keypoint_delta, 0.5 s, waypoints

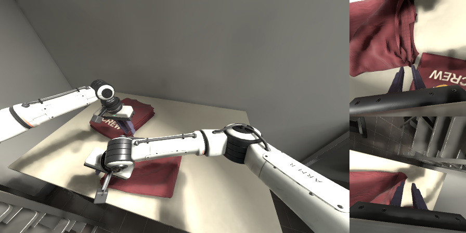R -274 464 188, -56 82 15, -81 -58 11, 26. L -234 464 398, 8 99 11, -98 7 16, 26. Base. Head 0 42. Camera 559, 0 67 74, 100 0 0

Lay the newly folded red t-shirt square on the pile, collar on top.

R551485485531513508505507512 L569492478469491527495501521 B500500500
